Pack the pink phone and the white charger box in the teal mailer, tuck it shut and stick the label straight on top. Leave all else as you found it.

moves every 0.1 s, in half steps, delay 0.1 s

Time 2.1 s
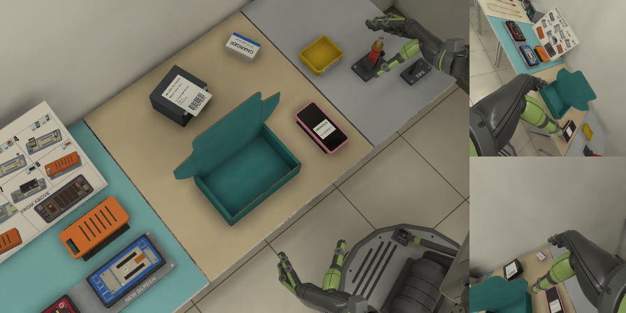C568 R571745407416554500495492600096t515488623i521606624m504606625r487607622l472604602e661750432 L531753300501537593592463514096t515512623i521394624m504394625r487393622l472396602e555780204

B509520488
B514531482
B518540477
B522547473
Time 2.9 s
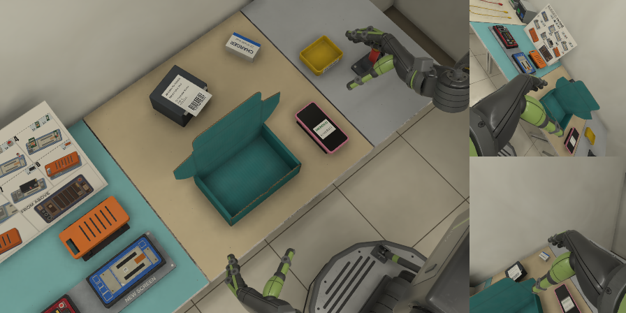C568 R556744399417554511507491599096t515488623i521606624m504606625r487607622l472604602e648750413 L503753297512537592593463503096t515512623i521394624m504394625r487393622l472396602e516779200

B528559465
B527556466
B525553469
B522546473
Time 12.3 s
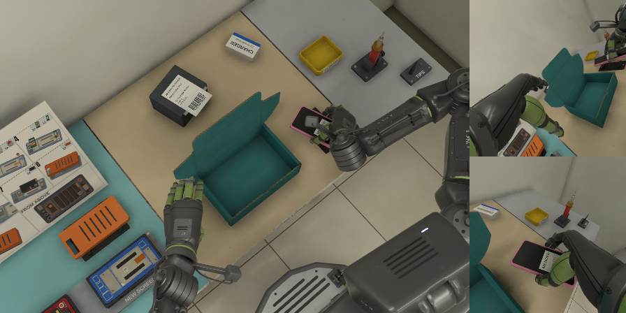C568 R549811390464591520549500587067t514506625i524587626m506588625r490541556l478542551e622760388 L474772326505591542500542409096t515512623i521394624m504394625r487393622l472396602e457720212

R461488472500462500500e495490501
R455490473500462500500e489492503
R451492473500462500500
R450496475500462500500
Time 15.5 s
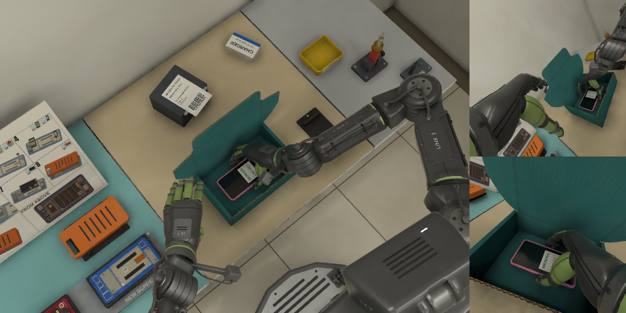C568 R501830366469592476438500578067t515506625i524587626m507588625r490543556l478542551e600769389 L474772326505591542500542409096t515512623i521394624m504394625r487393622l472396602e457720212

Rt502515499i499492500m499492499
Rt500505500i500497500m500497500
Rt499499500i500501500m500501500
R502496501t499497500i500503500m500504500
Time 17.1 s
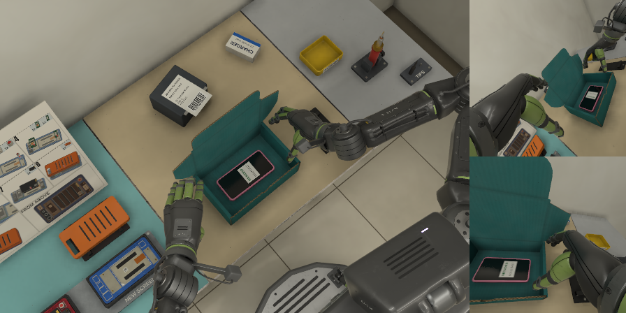C568 R526808383456590493470493595092t515493625i524600626m506601626r490541566l478539559e625758388 L474772326505591542500542409096t515512623i521394624m504394625r487393622l472396602e457720212

R543496591503532507500
R523500598504528505500
R504500603502524504500
R491502602502520504500
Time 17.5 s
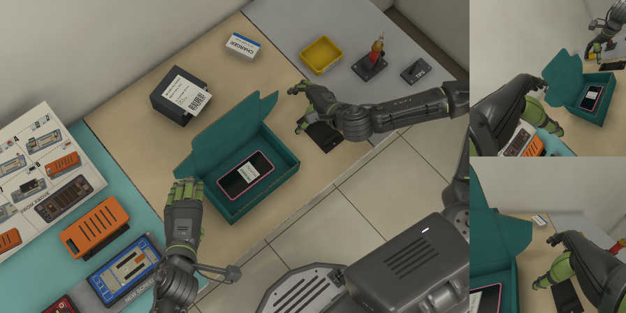C568 R534808403452588505493490599092t515493625i524600626m506601626r490540566l478539560e634759385 L474772326505591542500542409096t515512623i521394624m504394625r487393622l472396602e457720212

R482504601502518504500e470498512
R476504600502516504500
R472502597502516504500
R468506597503516502500
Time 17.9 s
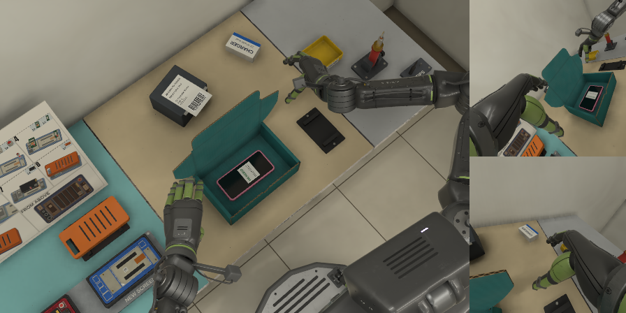C568 R529809426451586512506490599092t515493625i524600626m506601625r490540566l478540560e628759387 L474772326505591542500542409096t515512623i521394624m504394625r487393622l472396602e457720212

R460506595503514502500
R451508590502514504500e420504513
R443510585502512504500
R435510578503510502500
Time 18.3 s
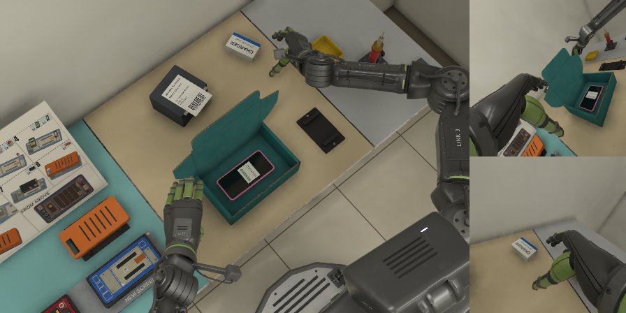C568 R520812446451585518517489598092t515493625i524600626m506601625r490540566l478540560e614761390 L474773326505591542500542409096t515512623i521394624m504394625r487393622l472396602e457720212

R430512570503510502500
R435512559503510502500
R446508547503508502500
R471502525
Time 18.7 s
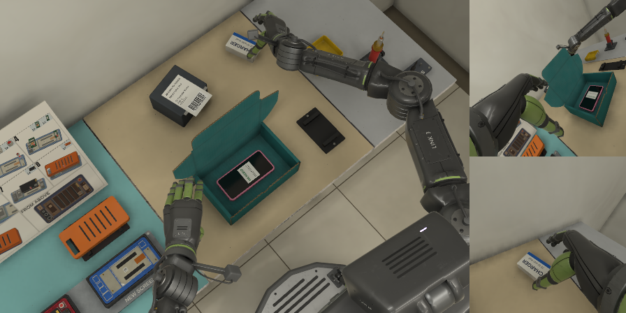C568 R506815461451584522524488596092t515493625i524600626m506601625r490540566l478540560e592765389 L473772326505591542500542409096t515512623i521394624m504394625r487393622l472396602e457720212

R489500507
hold
hold
hold
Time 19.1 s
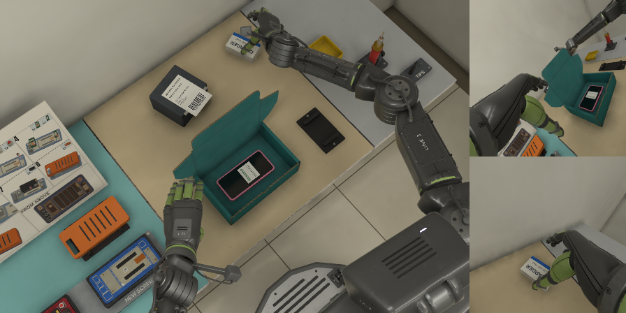C568 R504815464451584523525488596092t515493625i524600626m506601625r490540566l478540560e585766387 L474772326505591542500542409096t515512623i521394624m504394625r487393622l472396602e457720212

hold
hold
R500496496
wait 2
R503498499
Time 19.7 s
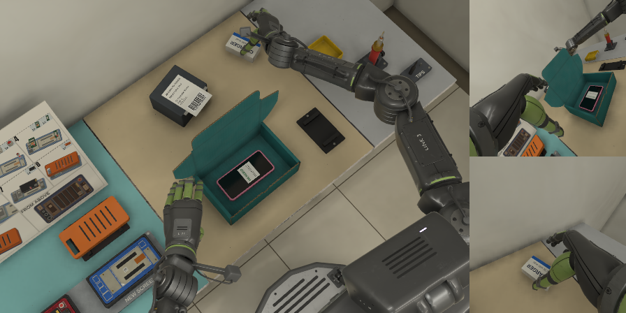C568 R503815463451584523525488596092t515493625i524600626m506601625r490540566l478540560e585766387 L474772326505591542500542409096t515512623i521394624m504394625r487393622l472396602e457720212

hold
R498508499t500504500i500496500m500496500e490498497
R493526500500498500500
R487542499t500504500i500496500m500495500
R487552499t500504500i500496500m500495500
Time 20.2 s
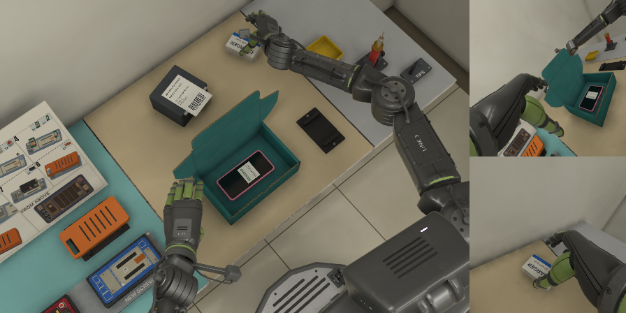C568 R502819463451584523524488596085t515497625i524596626m506597625r490540566l478540560e583767387 L474772326505591542500542409096t515512623i521394624m504394625r487393622l472396602e457720212

R490550501t500504500i500496500m500495500
R495546501t500504500i500496500m500495500
R498534499t500503500i500496500m500495500
R501514498t500503500i500496500m500495500
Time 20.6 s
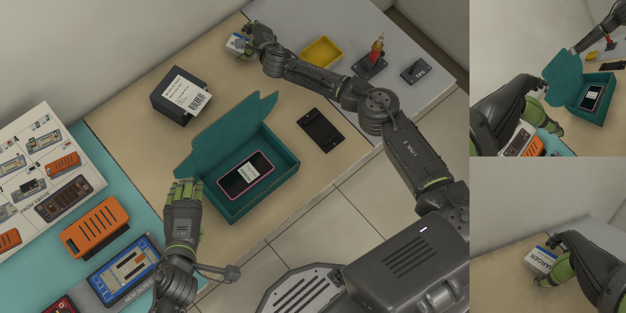C568 R500830464451584522524488596074t515502625i524591626m506591625r490540566l478540560e577773383 L473772326505591542500542409096t515512623i521394624m504394625r487393622l472396602e457720212

R503502499t500503500i500496500m500495500
Rt500503500i500496500m500495500
Rt500503500i500496500m500495500
Rt499503500i500496500m500495500
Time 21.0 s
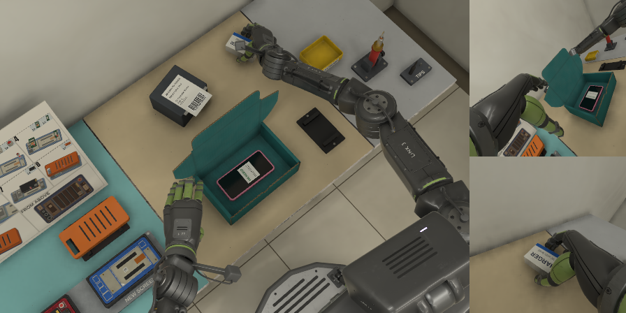C568 R500831464451584523524488596066t515505625i524586626m506585625r490540566l478540560e576775382 L474772326505591542500542409096t515512623i521394624m504394625r487393622l472396602e457720212

Rt500504500i500496500m500495500
Ri500496500m500495500
Rt500504500i500495500m500495500
Rt500504500i500495500m500495500
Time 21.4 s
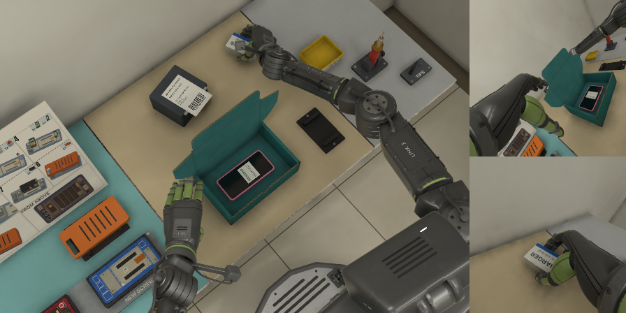C568 R500831464451584523524488596056t515509625i524582626m506578626r490540566l478540560e576775382 L473772326505591542500542409096t515512623i521394624m504394625r487393622l472396602e457720212

Rt500504500i500495500m500495500
Rt500499500i500501500m500495500
Rt500500499i500499500m500499500
Rt500506500i500497500m500498499r500500499l501500499
Rt500513499i499494499m500496498r500500497l501500498
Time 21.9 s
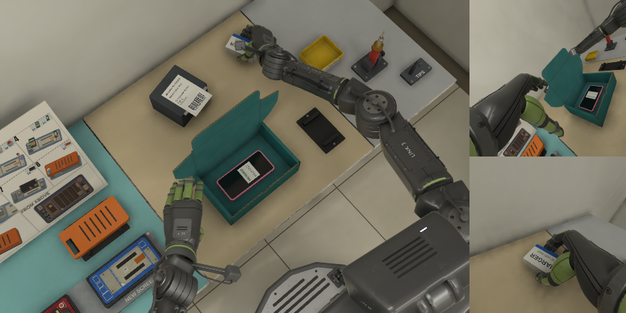C568 R500831464451584523524488596053t515508624i524580626m506574626r490540566l478540560e576775382 L473772326505591542500542409096t515512623i521394624m504394625r487393622l472396602e457720212

Rt501516499i499493499m500494498l501500497
Ri499493499r500500497
Rt501516498i500491499m500492498r500500497l500500498
Rr500500497l500500498
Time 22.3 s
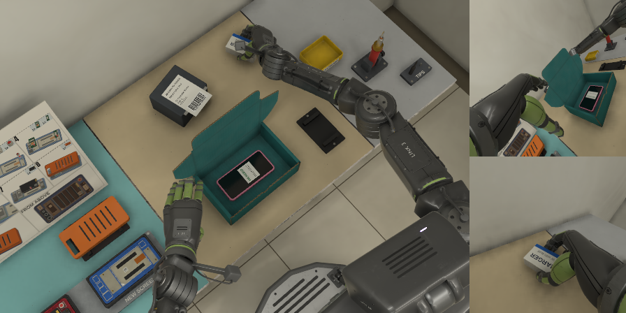C568 R500831464451584523524488596049t515511624i524578625m506574625r490540563l479540557e576775382 L473772326505591542500542409096t515512623i521394624m504394625r487393622l472396602e457720212

Rr500500497l500500498
Rm500492498r500500497l501501498
R503496499
Rr500501497l500501498
hold
R503496499
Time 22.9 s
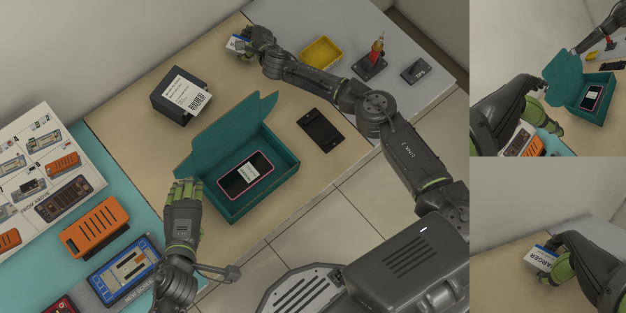C568 R500831464451584523524488596049t515511624i524577625m507573625r490541558l479541553e576775382 L473772326505591542500542409096t515512623i521394624m504394625r487393622l472396602e457720212

Rt502516499r499501499l500501498
R503492499500498500500
R504470498
R507444492500498500500r500502499
R517428475500490500500e564452529
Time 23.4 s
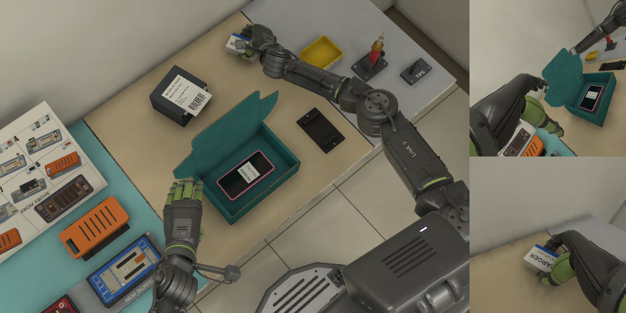C568 R500829464451584522523488597049t515511625i524577625m507573625r490542556l478542551e577774383 L473773326505591542500542409096t515512623i521394624m504394625r487393622l472396602e457720212

R526420457500482500500
R535420442498476499500
R537422434497472501500
R538422432499470502500
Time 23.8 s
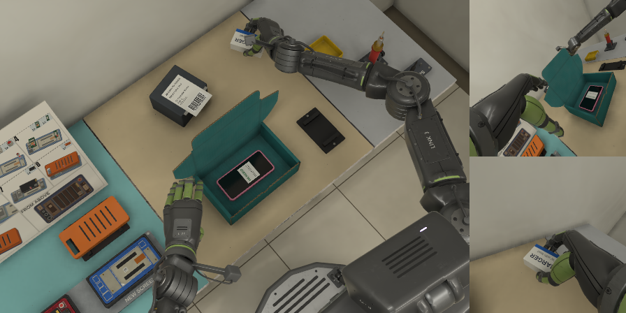C568 R504813456449584517512487598049t515511625i524577625m507573625r490543556l478542551e594764389 L474772326505591542500542409096t515512623i521394624m504394625r487393622l472396602e457720212

R537422431500470500500e584458499
R537418431498470499500
R537420431498470499500
R538424429499470502500
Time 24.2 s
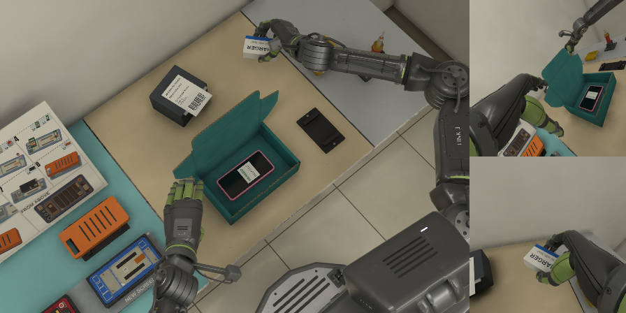C568 R512796441446584506491487599049t515511625i524577625m507573625r490543556l478542551e614755390 L474772326505591542500542409096t515512623i521394624m504394625r487393622l472396602e457720212

R538426425499468502500
R538436420498464499500
R540444414498462499500t503516498
R542460411500462500500e564490475
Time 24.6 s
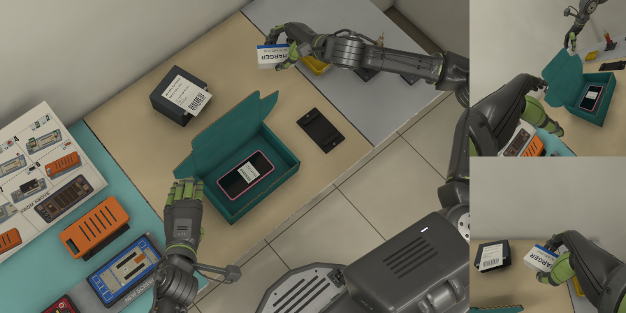C568 R520782425446584493469487594049t515511625i524577625m507573625r490543556l478542551e629751386 L474772326505591542500542409096t515512623i521394624m504394625r487393622l472396602e457720212

R540472410500462500500
R537488406498462499500
R532500403497460501500
R516516403499462502500
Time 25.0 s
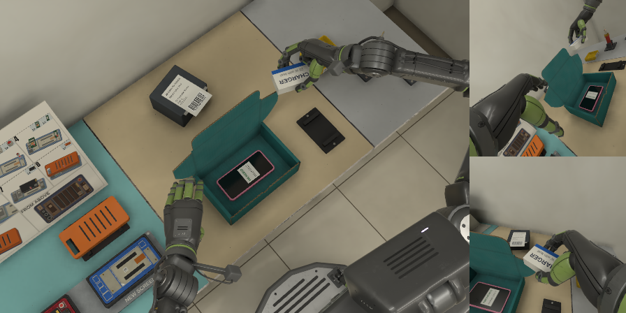C568 R529776405451585479444488582049t516511624i524577625m507573625r490543556l478542551e642750381 L474772326505591542500542409096t515512623i521394624m504394625r487393622l472396602e457720212

R498530401500466500500
R473542409500474500500
R452554420498480499500
R437560434e445504530
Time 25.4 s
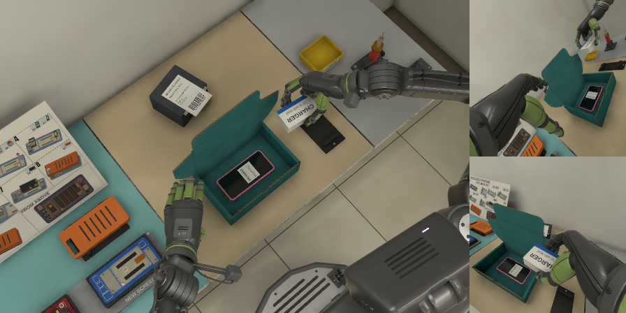C568 R530782385457584468426487567049t516511624i524577625m507573625r490543556l478542551e645753379 L474772326505591542500542409096t515512623i521394624m504394625r487393622l472396602e457720212

R428562445500496500500e427504533
R424562452
R424564455
R433556460500500500500
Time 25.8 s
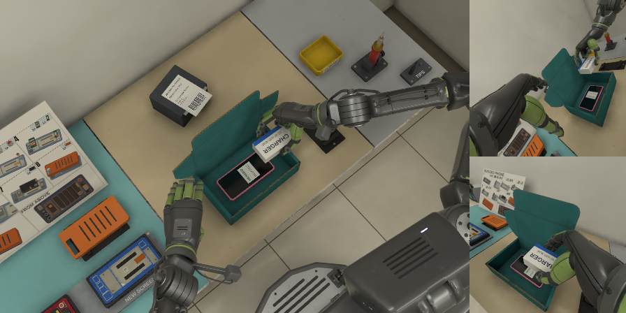C568 R515796372459584466423488563049t516511624i524577625m507573625r490543556l478542551e630755386 L474772326505591542500542409096t515512623i521394624m504394625r487393622l472396602e457719212

R440548464
R464530478
R487510490t500516498
hold
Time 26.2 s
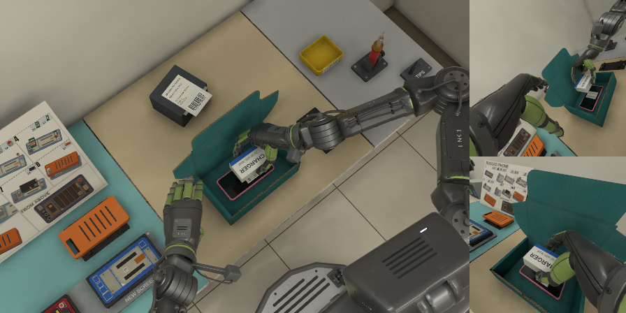C568 R502806365459584465423488563049t516511624i524577625m507573625r490543556l478542551e615762389 L473773326505591542500542409096t515512623i521394624m504394625r487393622l472396602e457719212

hold
hold
hold
hold
R502498501
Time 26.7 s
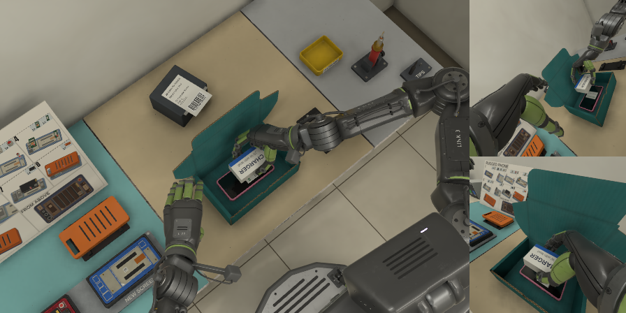C568 R502806365459584466423488563049t515511624i524577625m507573625r490543556l478542551e615762389 L473772326505591542500542409096t515512623i521394624m504394625r487393622l472396602e457719212

hold
hold
R503522499
R502546501
R500566500
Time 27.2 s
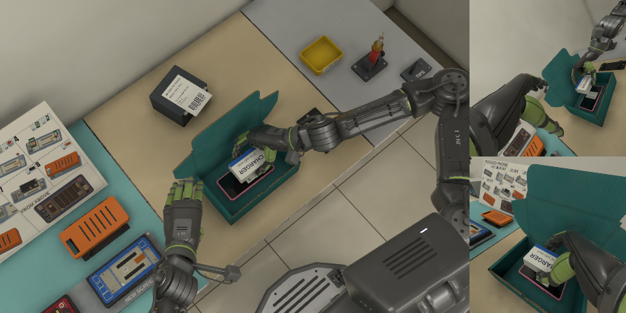C568 R502809365459584466423488563049t515511624i524577625m507573625r490543556l478542551e615763389 L473772326505591542500542409096t515512623i521394624m504394625r487393622l472396602e457719212

R501570498e496540495
R504562498e496532495
R504550498t502516499
R503536499
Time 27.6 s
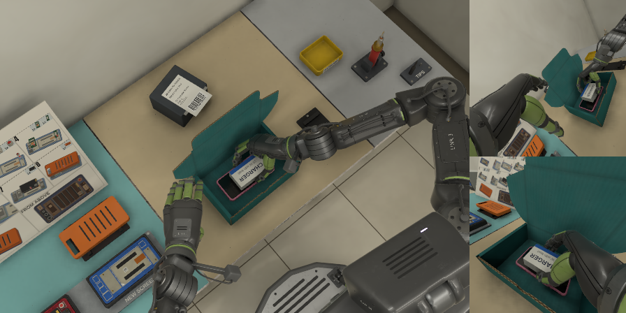C568 R502823366459584465423488563049t515511624i524577625m507573625r490543556l478542551e614771389 L473773326505591542500542409096t515512623i521394624m504394625r487393622l472396602e457719212

R503522499
R501510498
hold
hold
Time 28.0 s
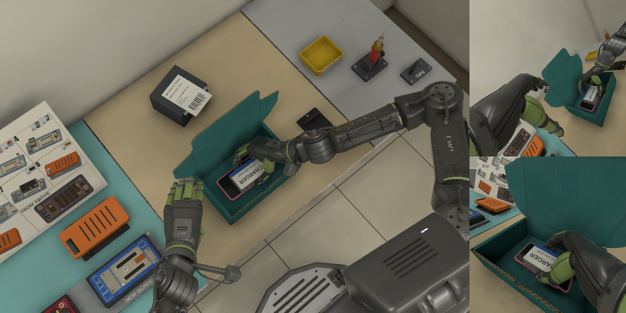C568 R502827366458584465423488563049t516511625i524577625m507573625r490543556l478542551e614775388 L474772326505591542500542409096t515512623i521394624m504394625r487393622l472396602e457719212

Rt501512499i499494499m499495499
R501502498t500504500i500498500m500498500
Rt500499500i500501500m500501500
R501496498t500497500i500503500m500503500
R503474499t500495500i500505500m500505500
R505444499t499490500i500512500m500517500r500498504l500498504
R514420499497502505500t499494500i500509500m500514500l500499503
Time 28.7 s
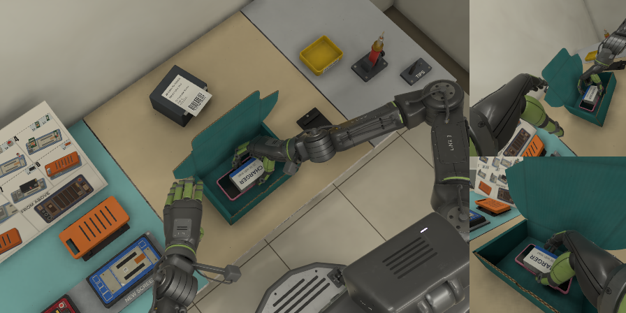C568 R502824366458584465423488563058t516507625i524582626m507577625r490543556l478542551e614774388 L473773326505591542500542409096t515512623i521394624m504394625r487393622l472396602e457719212

R528412503494504510500t499499500i499505500m500509500r500498507l501498506e545458499
R547426512490508517500r500499504l501499503
R560448520486512524500r500500504l500500502
R567466524481514528500r500500502l500500502
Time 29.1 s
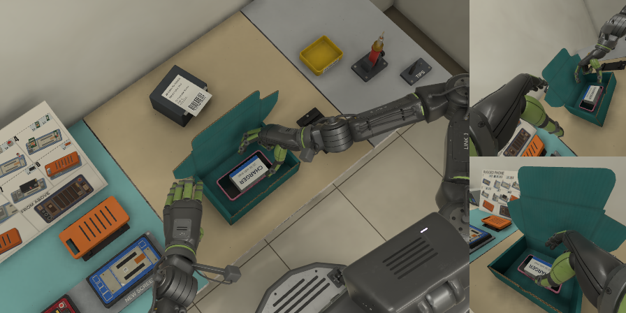C568 R509807367449578463428484567071t515503625i524589626m507590626r490541563l479539556e623766388 L473772326505591542500542409096t515512623i521394624m504394625r487393622l472396602e457719212

R567468524481514528500r500500502
R566470523483514529500r500500502
R566470523483514529500l500500502
R562472521482514526500r500499501
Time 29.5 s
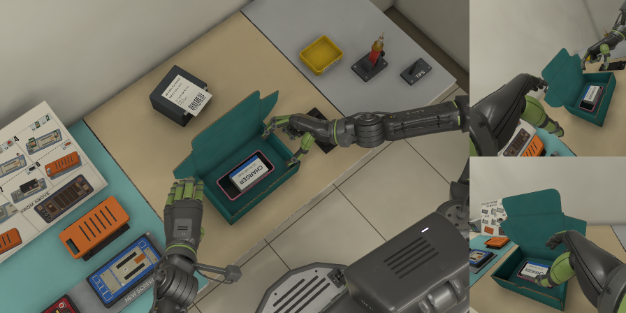C568 R522800373430560461439480577071t515504625i524589626m507590626r490541565l478539558e644768379 L474772326505591542500542409096t515512623i521394624m504394625r487393622l472396602e457720212

R554474518484512523500
R533486511492506514500l501500500
hold
hold
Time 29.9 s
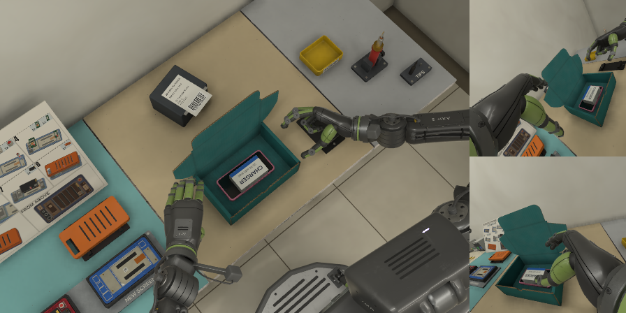C568 R531795376420546461448479583071t515504625i524589626m507590626r490540566l479539559e657767370 L474772326505591542500542409096t515512623i521394624m504394625r487393622l472396602e457720212

hold
hold
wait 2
R499498497
hold
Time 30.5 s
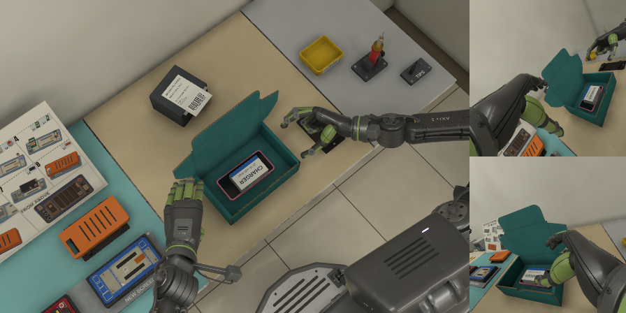C568 R531795376420546461448479583071t515504625i524589626m507590626r490540566l479539559e657768370 L474772326505591542500542409096t515512623i521394624m504394625r487393622l472396602e457720212

hold
hold
B496497500
B487491498
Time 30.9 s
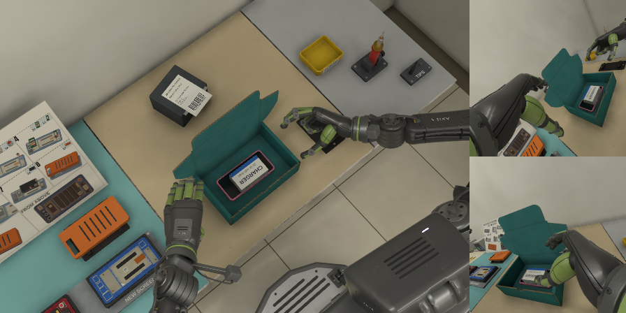C568 R531795376420546461448479583071t515504625i524589626m507590626r490540566l479539559e657768370 L474772326505591542500542409096t515512623i521394624m504394625r487393622l472396602e457720212

B477484496
B474482496
B481486498
hold
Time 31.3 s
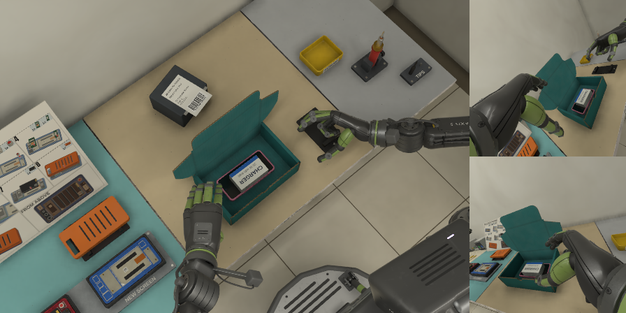C568 R543795373420546462448479583071t515504625i524589626m507590626r490540566l479539559e667767367 L486772323505591542499542409096t515512623i521394624m504394625r487393622l472396602e466720210

hold
hold
hold
hold
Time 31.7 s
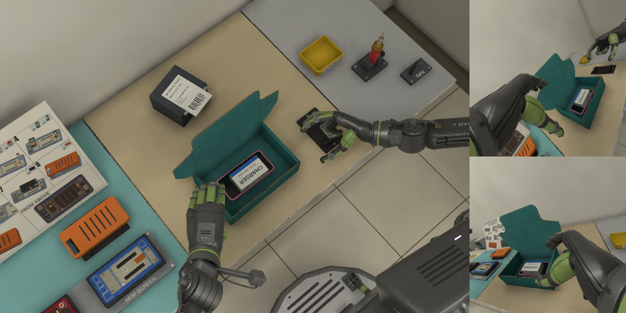C568 R542796373420546462448479583071t515504625i524589626m507590626r490540566l479539559e669768367 L484773324506591541500542409096t515512623i521394624m504394625r487393622l472396602e468720210

hold
hold
R500500500
hold
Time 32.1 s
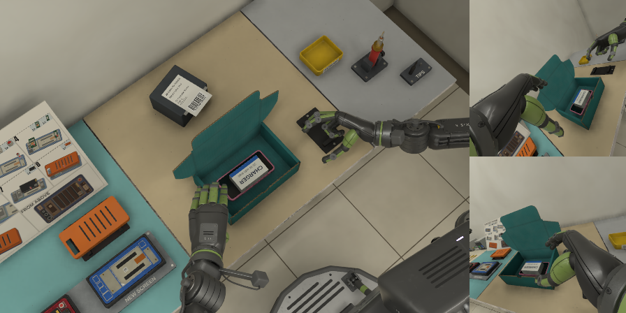C568 R544795373420546462448479583071t515504625i524589626m507590626r490540566l479539559e669768366 L486772323505591542499542409096t515512623i521394624m504394625r487393622l472396602e468720210

hold
hold
L498496496
L491494495502496501500
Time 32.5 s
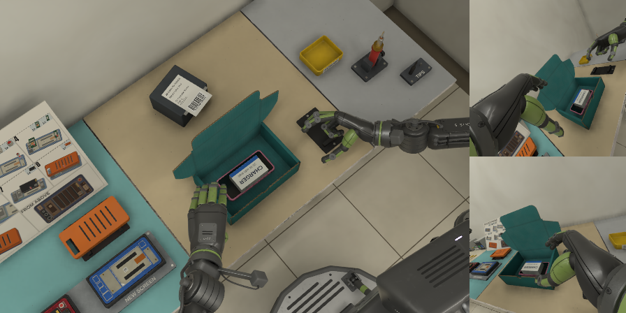C568 R544795373420546462448479583071t515504625i524589626m507590626r490540566l479539559e669768366 L486772323505591542500542409096t515512623i521394624m504394625r487393622l472396602e468720210

L482494492502492501500
L475494488502492501500
L467490485504490500500e508508475
L462488482504486500500
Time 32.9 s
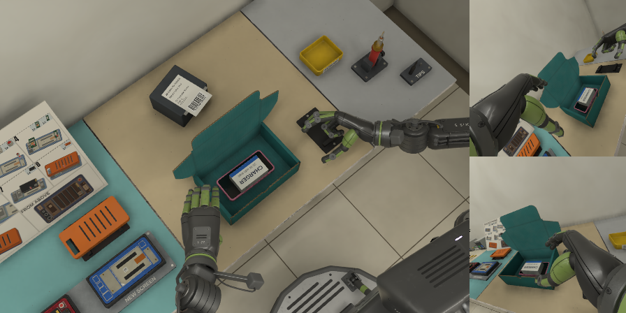C568 R543795373420546462448479583071t515504625i524589626m507590626r490540566l479539559e669768366 L481771322503590543504543410096t515512623i521394624m504394625r487393622l472396602e468721207

L459486479504484500500
L457488475505484499500e508528463
L457488475506484497500
L457490475506484497500
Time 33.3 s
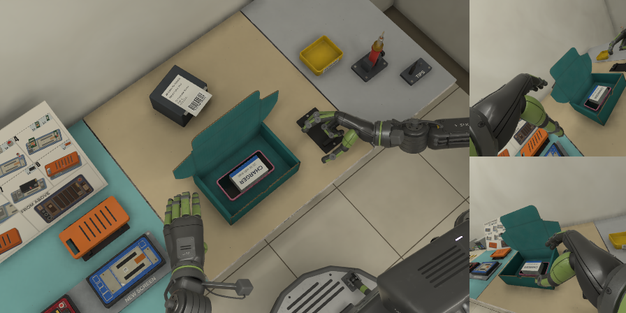C568 R544795373420546462448479583071t515504625i524589626m507590626r490540566l479539559e669768366 L472769317498588547514547413096t515512623i521394624m504394625r487393622l472396602e470726200

L459494476505484496500
L465496477506486494500
L470500480507488492500
L476502486507490492500e498554483
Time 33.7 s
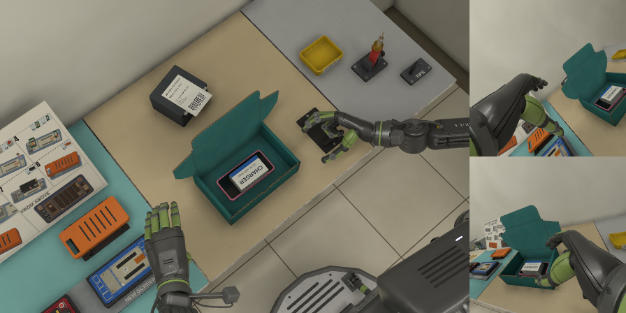C568 R543795373420546462448479583071t515504625i524589626m507590626r490540566l479539559e669768366 L464768312497586551526550417096t515512623i521394624m504394625r487393622l472396602e471736192

L482504494505492491500e492560490
L490506501505496491500e487564502
L498508508505498491500e484560512
L509508517502502492500
